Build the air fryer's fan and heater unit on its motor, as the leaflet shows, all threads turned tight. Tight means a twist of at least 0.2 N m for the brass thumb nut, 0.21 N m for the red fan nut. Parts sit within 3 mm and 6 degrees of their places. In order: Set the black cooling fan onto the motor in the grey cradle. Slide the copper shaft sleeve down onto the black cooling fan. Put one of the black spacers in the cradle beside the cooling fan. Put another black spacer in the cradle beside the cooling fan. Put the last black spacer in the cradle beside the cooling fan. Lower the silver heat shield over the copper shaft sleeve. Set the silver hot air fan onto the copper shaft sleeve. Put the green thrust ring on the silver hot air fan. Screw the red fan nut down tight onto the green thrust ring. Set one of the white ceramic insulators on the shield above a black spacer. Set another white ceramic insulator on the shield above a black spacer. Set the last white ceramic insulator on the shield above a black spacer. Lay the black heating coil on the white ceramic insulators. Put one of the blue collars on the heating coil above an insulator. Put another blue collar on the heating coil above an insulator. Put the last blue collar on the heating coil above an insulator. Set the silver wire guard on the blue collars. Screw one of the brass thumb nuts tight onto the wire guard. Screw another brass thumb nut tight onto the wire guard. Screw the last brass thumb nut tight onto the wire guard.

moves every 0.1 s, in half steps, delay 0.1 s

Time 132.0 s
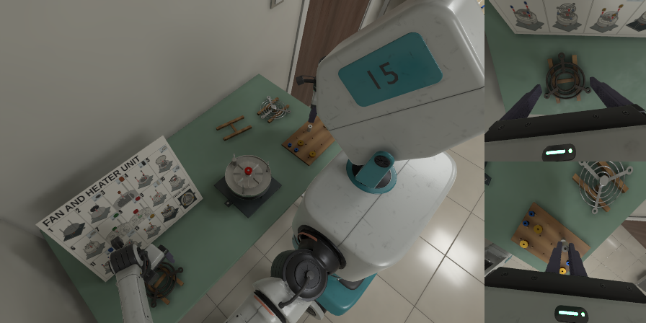C559 R572727438500600501524499597017e645647431 L433738286500600500558500581125e470650223

R426460407498484500500e422482524
R426460405498486500500e408474520
R426460405498486500500
R424458408498484502500
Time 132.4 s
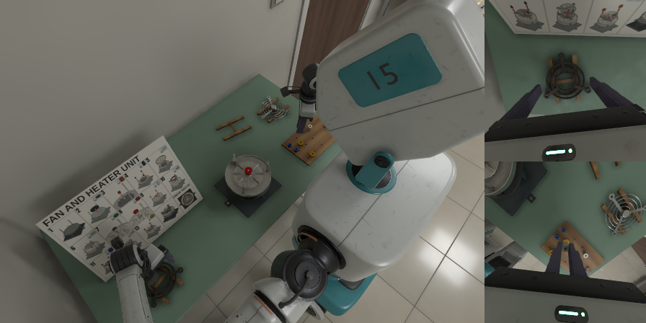C559 R556718417501600500513499599017e627642436 L433738286500600500558500581125e470651223

R426460407498484502500
R426460407498486500500
R426460407498486500500
R428462411500484502500e394470469
